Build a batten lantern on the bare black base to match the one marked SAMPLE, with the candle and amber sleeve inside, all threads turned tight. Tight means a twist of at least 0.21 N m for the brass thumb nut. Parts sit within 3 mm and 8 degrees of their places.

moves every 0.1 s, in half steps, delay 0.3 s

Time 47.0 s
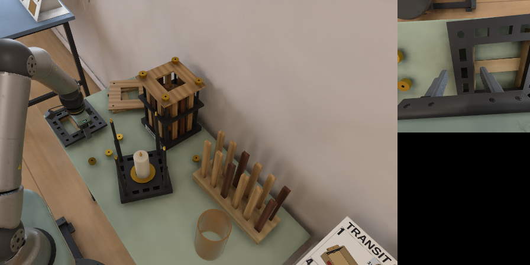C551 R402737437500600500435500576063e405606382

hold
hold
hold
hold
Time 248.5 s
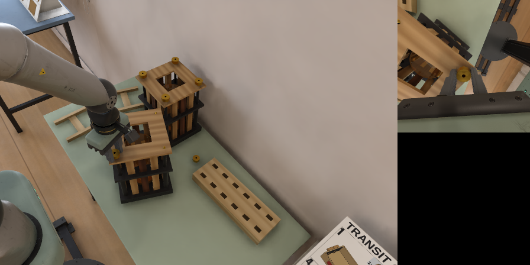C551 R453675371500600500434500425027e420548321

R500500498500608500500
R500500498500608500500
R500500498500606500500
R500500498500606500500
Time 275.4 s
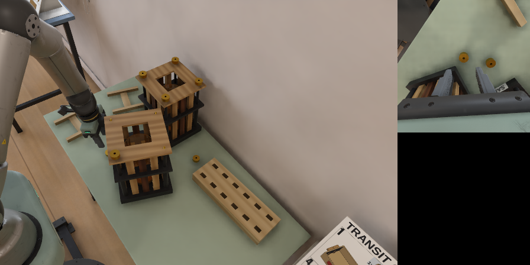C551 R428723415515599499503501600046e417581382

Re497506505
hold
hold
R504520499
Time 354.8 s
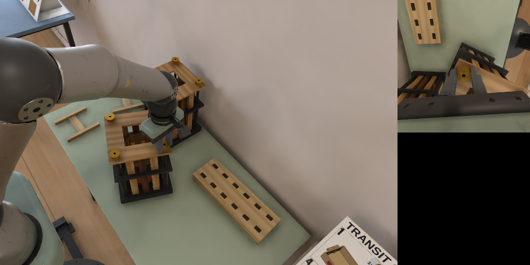C551 R487675380500600500417500444026e448559321

R498500502500606502500
R498500502500606502500
R498498502500606500500
R498498502502604500500
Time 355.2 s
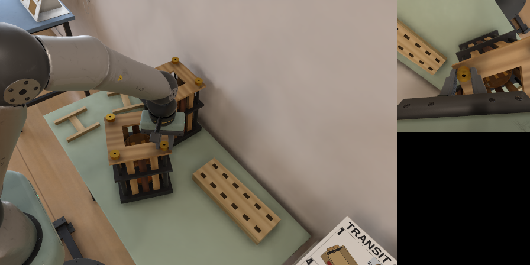C551 R487675380500600500402500522026e443558326

R498498502502592500500
R498498502500572500500
R498498502500540502500
R498498502500514502500
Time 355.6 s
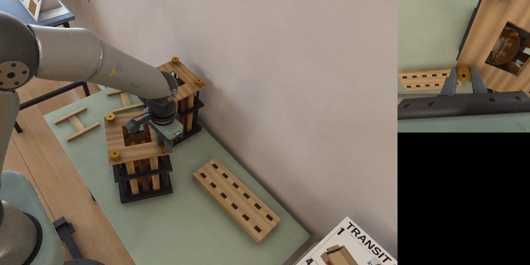C551 R487675380501600500445500584026e439557331

hold
hold
R498498502502524500500
R498498502502548500500
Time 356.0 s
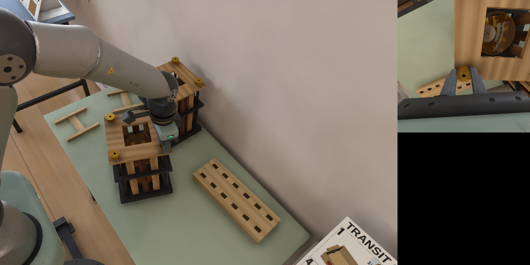C551 R487675380500600500462500592026e439557332

R500498502500556500500
R500498502500556500500
R500498502500556500500
R500498502500558500500
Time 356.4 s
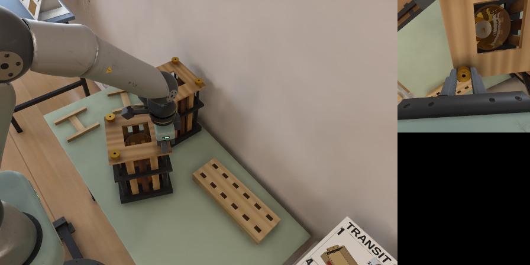C551 R487675380500600500490500600025e437556333

R500498502500558500500
R500498502500556500500
R500498502500556500500
R500498502502554500500
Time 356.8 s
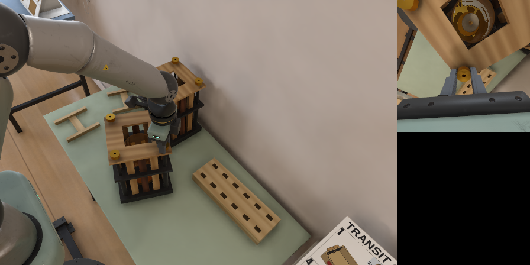C551 R487675380500600500534500594025e435556335

R500498502502540500500
R500498502500526500500
R500498502500520500500
R500498502502520500500
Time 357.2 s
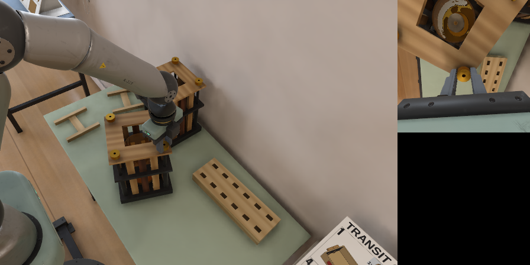C551 R487675380500600500567500575025e434556337

R500498502502518500500
R500498502500518500500
R500498502500518500500e501500496
R500498502500518500500
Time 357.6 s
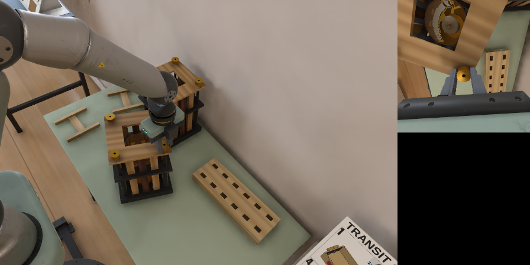C551 R487675380500600500577500563025e433556338

R500498502502520500500
R500500500500494500500
hold
hold
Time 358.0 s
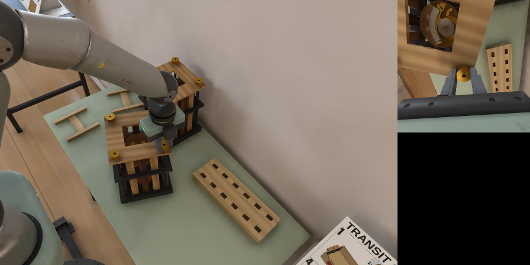C551 R487675380500600500586500551025e433556338

hold
hold
R500500500500520500500
R500500500500542500500
R500500500500550500500
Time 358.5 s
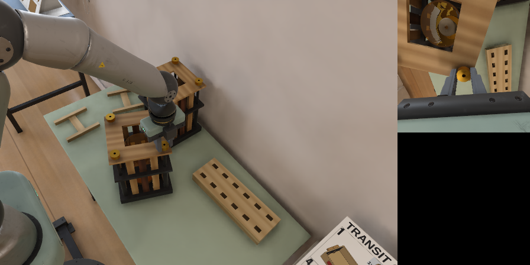C551 R487675380500600500582500557025e433556338

R500500500500552500500
R500500500500552500500
R500500500500552500500
R500500500500552500500
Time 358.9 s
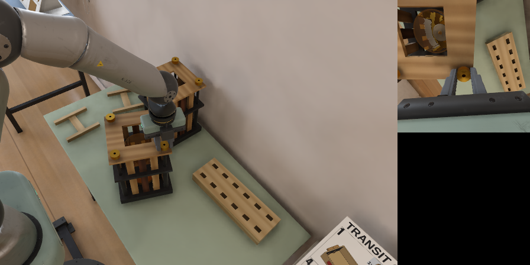C551 R487675380500600500597500525025e432556340

R500500500500550500513
R500500500500532500500
R500500500500514500500
hold
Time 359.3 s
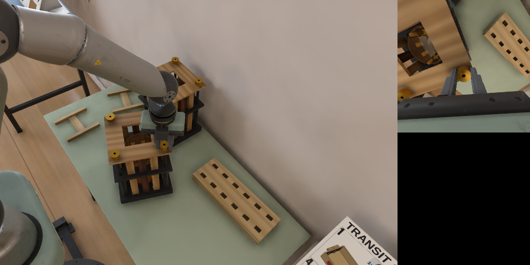C551 R487675380500600500599500488025e431557342

hold
hold
R500500500500468500500
R500500500500436500500
R500500500500414500500
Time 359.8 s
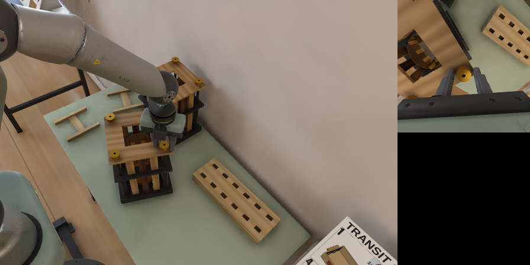C551 R487675380500600500598500482038e430557342

R500500500500400500500
R500500500500394500500
R500500500500394500500
R500500500500394500500
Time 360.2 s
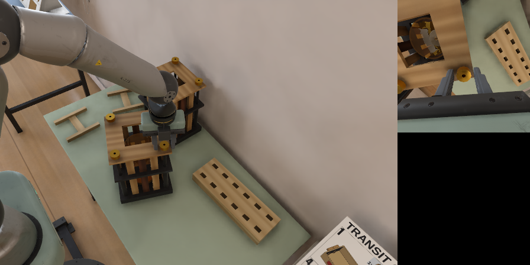C551 R487675380500600500594500534038e432556339

R500500500500394500500
R500500500500394500500
R500500500498394500500e521502477
R500500500498392500500
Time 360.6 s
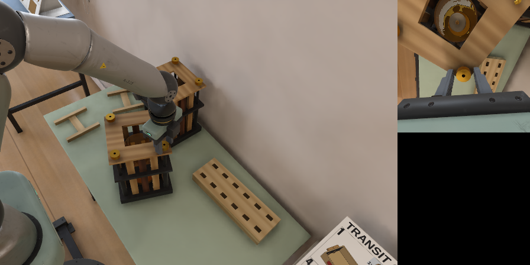C551 R487675380501600500540500592038e435556335

R500498500500400500500
R498480500500440500500
R498462500500480500508
R491452509500494500500
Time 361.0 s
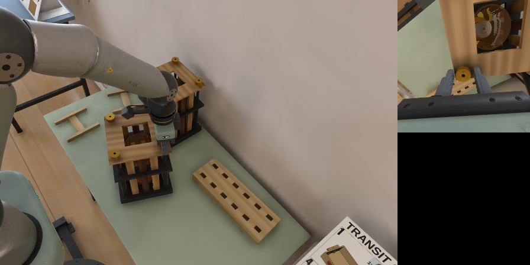C551 R487675380501600500460500592038e439557331

R479450523500494502500
R458462547500486502500
R439480566500480500500
R430494575500476500500
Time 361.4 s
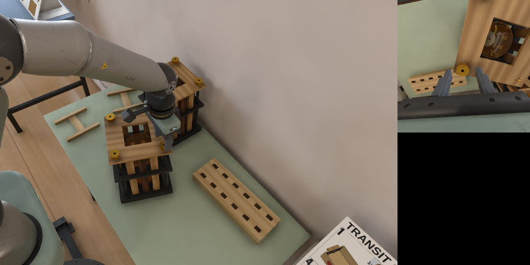C551 R485667382501600500443500582046e434554328

R428500577500476500500
R430502577500476500500
R428502577500474500500
R428508575500476500500
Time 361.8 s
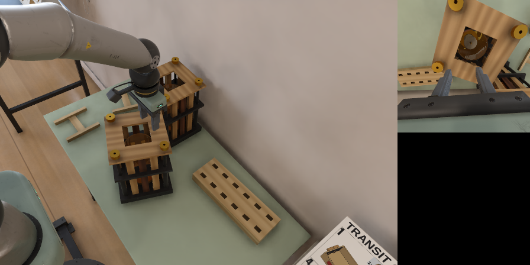C551 R472663396500600500430500572046e431554333

R430518575500476500500
R437536570500478500500
R443554563500480502500
R453572551500484502500
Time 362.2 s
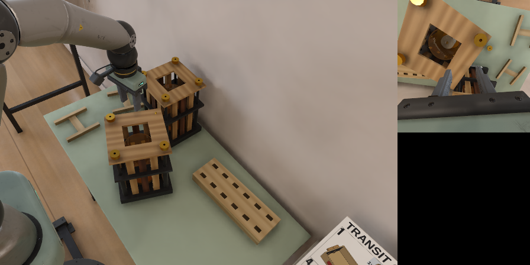C551 R456664413500600500418500557046e431557343

R461586540502486500500
R468592533502488500500e519548560
R472596530500490500500e519554562
R476598528500492500500
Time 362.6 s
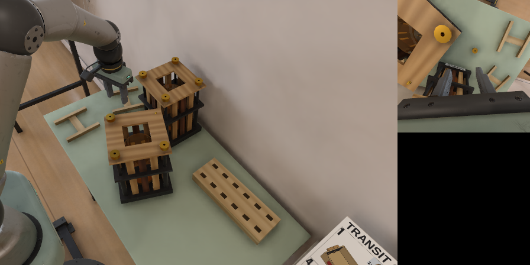C551 R444678426500600499411500545046e434566357

R477596526502492500500
R484594516
R493594505
R500596500
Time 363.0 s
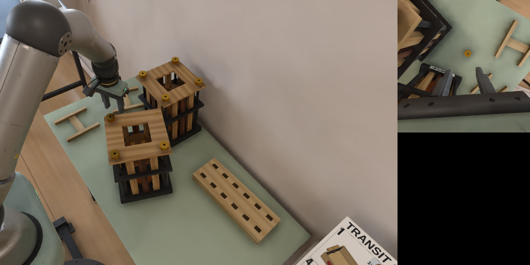C551 R438699433500600499407500538046e437578371

R502594500
R500574500
R500550500
R500526500
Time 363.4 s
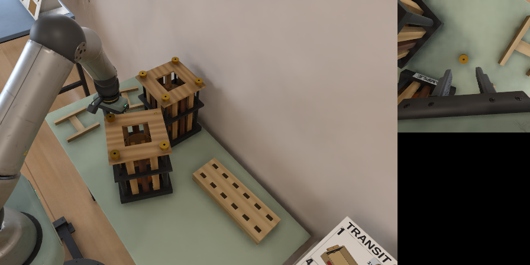C551 R437721434500600500407500537046e438591381

R500508500500498500500
hold
hold
R500520500
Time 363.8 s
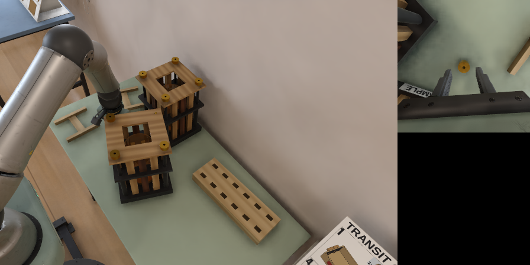C551 R437730434500600500407500537046e438596384

R500540502500502500500
R500544502
R500536500
R500520500
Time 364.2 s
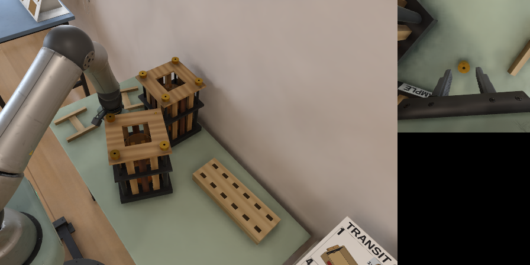C551 R437733434500600500407500536046e438600386

R500506502
hold
R500500500500500500472
hold
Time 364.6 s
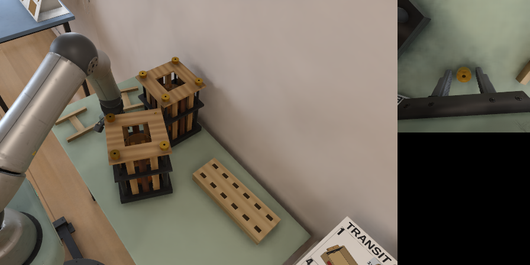C551 R437740435500600500407500537046e438603388

hold
hold
hold
hold
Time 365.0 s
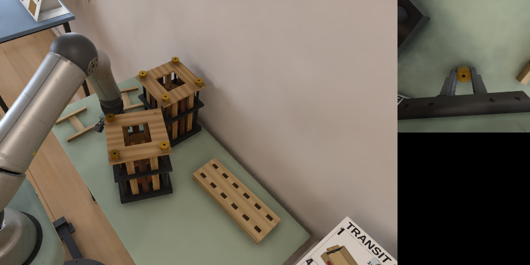C551 R437740435500600500407500537026e438604388

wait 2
R500496500
R500482500
R500464500
R500444498
R500426498e503448467
R500412500500500500500e504440459
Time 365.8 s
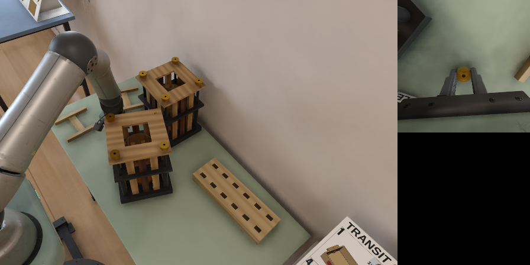C551 R437736435500600500407500537026e438600386

R500406500e500438458
R500406500e496442458
R502410498500498500500e496446456
R513414492500490500500
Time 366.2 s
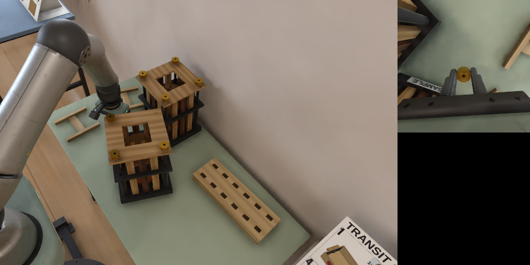C551 R437717435500600500407500537026e438587378

R526416484498482500500
R537416478498474500500
R543416476500470500500
R547418473500468500500
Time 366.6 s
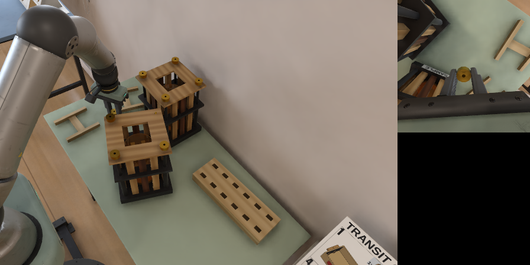C551 R440697433500600500405500530026e438576367

R547420473500466500500
R547432475500466500500
R547444473498468500500
R549460473498466500500
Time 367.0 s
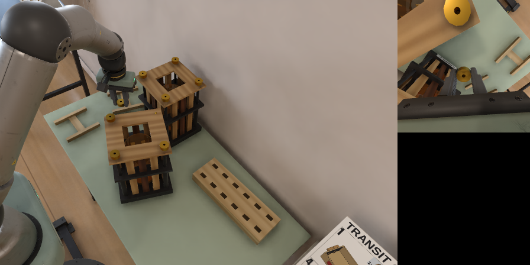C551 R451677426500600501400500502026e441567353

R549474473500466500500
R547484473500466500500
R547492473500466500500
R547500473500468500500
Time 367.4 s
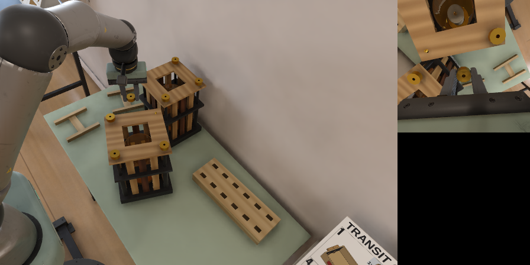C551 R460669421500600500402500479026e444564344

R543506476500470500500e529510478
R534508481500478500500
R522506487500480500500
R511502494500464498500
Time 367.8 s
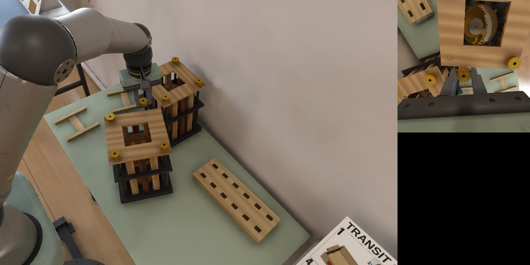C551 R470669415500600500411500455026e449565339

R504502499500444498500
R500502500500426500500
R500500500500412500500
R500498500500406500500
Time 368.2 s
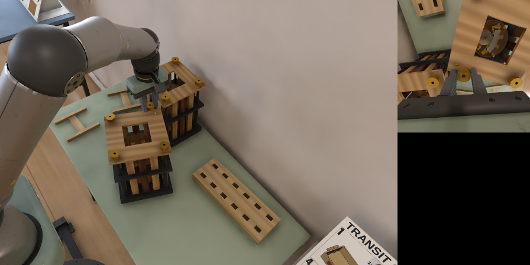C551 R473670413501600500427501431026e453567337

R498500500500408500500
R500500500500418500500e532520483
R500500500500434500500
R502500500500464500500
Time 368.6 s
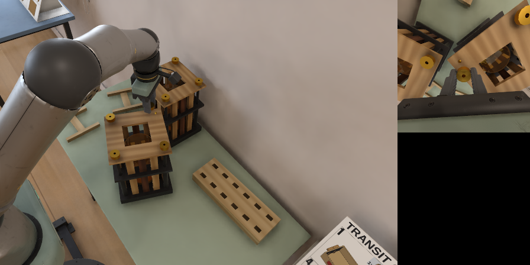C551 R473670413500600500488500401026e458570333

R500500500500488500500
hold
R500500500
hold
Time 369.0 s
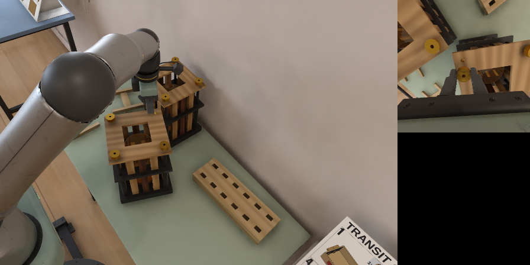C551 R473670413500600500520500402026e462573331

R506504501
R514510502
R519512503
R517512504
R508510503
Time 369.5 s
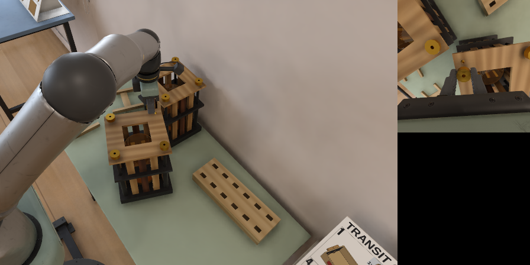C551 R475671413500600500520500402026e463574332

R502508502
R500508500
R500508500
R500508500
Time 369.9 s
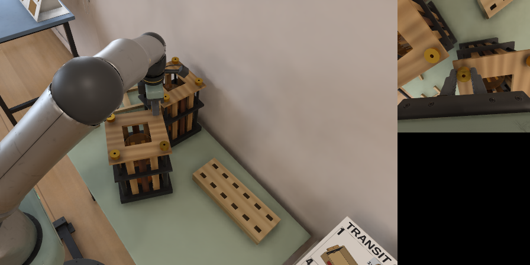C551 R477673414500600500520500402026e465575333

R500506500500506500500
R500504500500530500500
R500504498500554500500
R500504498500554500500
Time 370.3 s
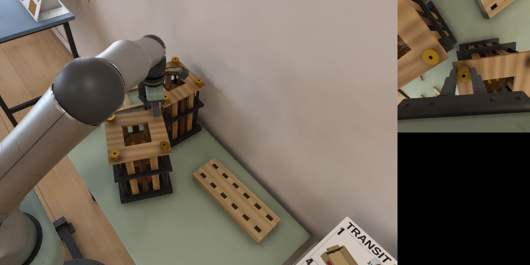C551 R477675414500600500518500402026e465576333

R500504498500544500500
R500504498500538502490
R500504498500536500500
R500504498500536500500
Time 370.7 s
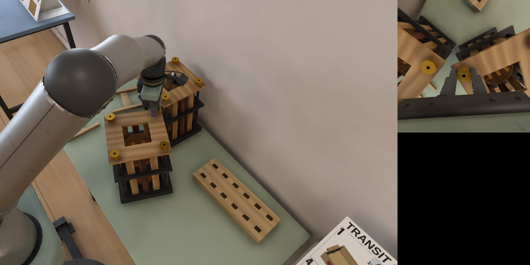C551 R477675414501600500481500402026e461573335

R500504498500542500500
R500504498500566500500
R500504498500592502500e478488513
R500504498500606502500
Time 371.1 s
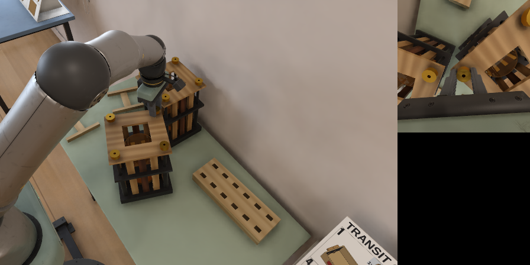C551 R477675414501600500454501411026e459571337

R500502498500608500500
R500502498498608500500
R500502498500608500500
R500502498500608500500
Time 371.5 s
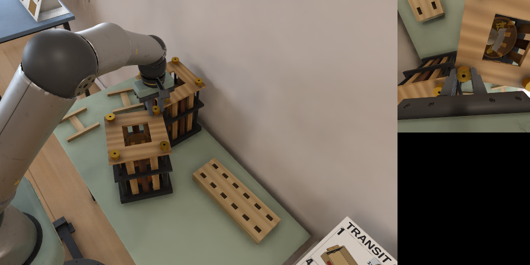C551 R477675414500600501406500467026e453568341

R498502498500608502500e478494515
R498502498500606500500
R498502498500606500500
R498502498500608502500
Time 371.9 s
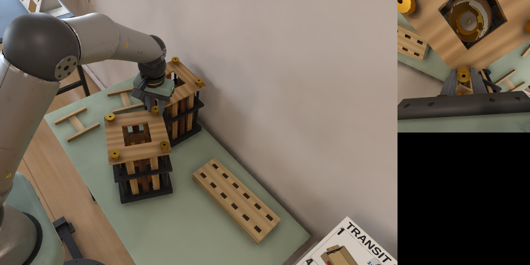C551 R477675414500600501412500548026e446566345

R500502500500606502500
R500502498500606502500
R500502498500606502500
R500502498500606502500
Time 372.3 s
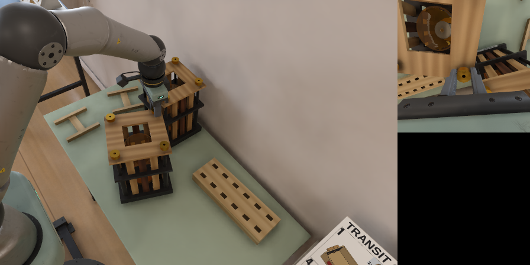C551 R477675414501600500475500597025e440564349

R500502498500606500500
R500502498500608500500e482498515
R500502498500608500500
R500502498500606500500
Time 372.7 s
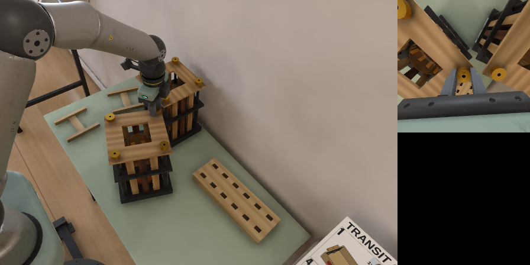C551 R477675414500600500553500585025e435564353

R500502498502606500500
R500502498502606500500
R500502498500600500500
R498502498500562500500
